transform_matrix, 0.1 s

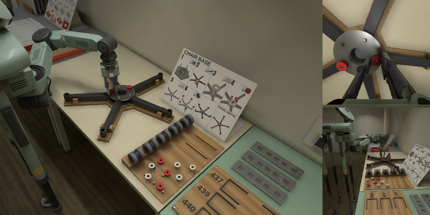R 576 -29 82, 0 0 -100, -87 49 0, 27. Base. Camera 40 -884 828, 55 51 -66, 71 -70 6
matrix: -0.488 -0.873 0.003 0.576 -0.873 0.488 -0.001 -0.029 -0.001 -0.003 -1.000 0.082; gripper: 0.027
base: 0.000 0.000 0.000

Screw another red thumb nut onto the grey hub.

matrix: -0.863 -0.505 0.002 0.575 -0.505 0.863 -0.003 -0.029 -0.001 -0.003 -1.000 0.082; gripper: 0.016
